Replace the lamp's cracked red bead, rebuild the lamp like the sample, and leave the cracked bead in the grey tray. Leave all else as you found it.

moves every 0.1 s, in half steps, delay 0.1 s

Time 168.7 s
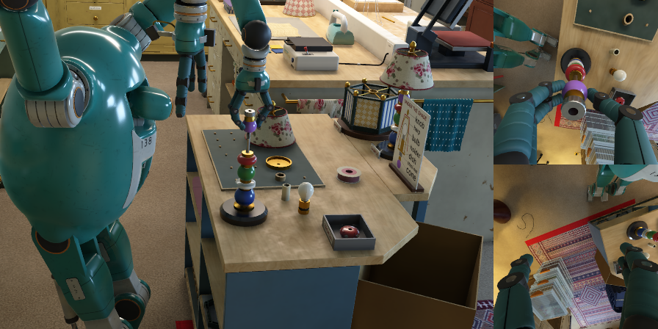C525 R479600543500600500512500599127t500425646i512574647m488574647e406548526 L512651645499600500595501532030t500524645i512477646m488476646e488561708

L500510500
L500510500
L500510500
L500510500
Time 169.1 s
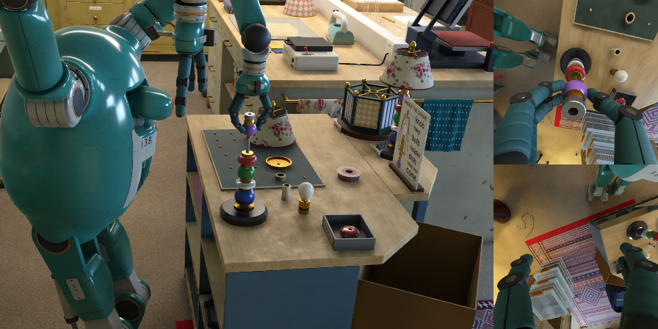C525 R479600543500600500512500599127t500425646i512574647m488574647e406547526 L512654645499600500595501532030t500524645i512477646m488476646e488561707

L498508499
hold
hold
hold
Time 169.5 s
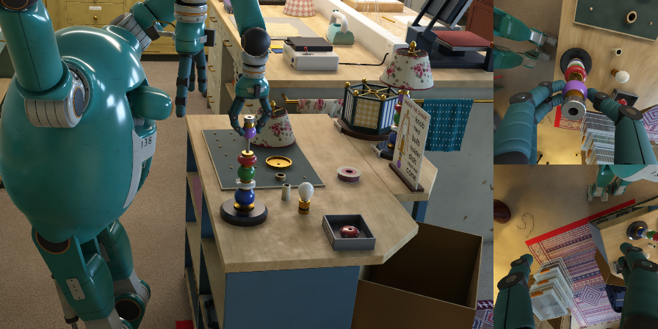C525 R479599543500600500512500599127t500425646i512574647m488574647e406547526 L512655645499600500595501532030t500524645i512477646m488476646e489562707

L502500501
L502504501
L502506501
L500508500
hold
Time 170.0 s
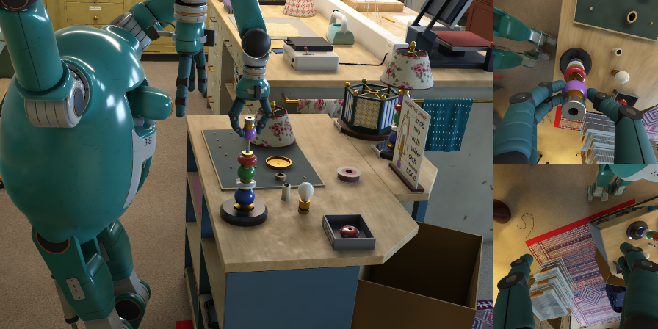C525 R479600543500600500512500599127t500425646i512574647m488574647e406547526 L512656645499600500595501532030t500524645i512477646m488476646e489562707

L500498500
hold
L500500500
hold
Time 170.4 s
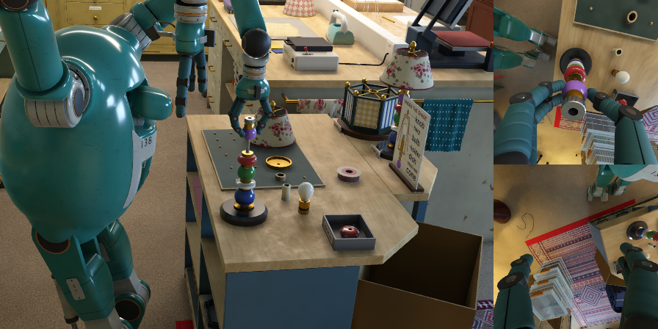C525 R479600543499600500512500599127t500425646i512574647m488574647e406547526 L512656645499600500595501532030t500524645i512477646m488476646e489562707

hold
hold
L500498500t500487496i500512496m500512496
L500496500
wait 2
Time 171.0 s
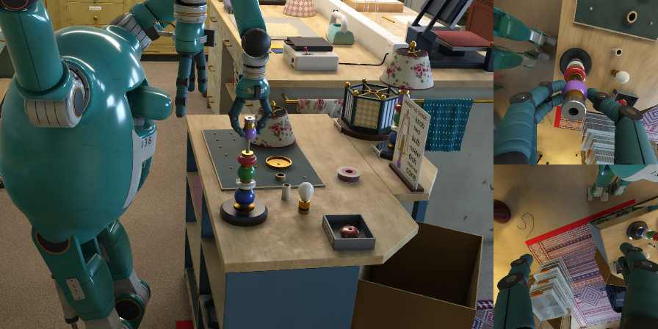C525 R479600543499600500512500599127t500425646i512574647m488574647e406547526 L512656645499600500595501532030t500524645i512477646m488476646e489562707

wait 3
L500500500
L498502499
L498506499
L498506499
L500504500
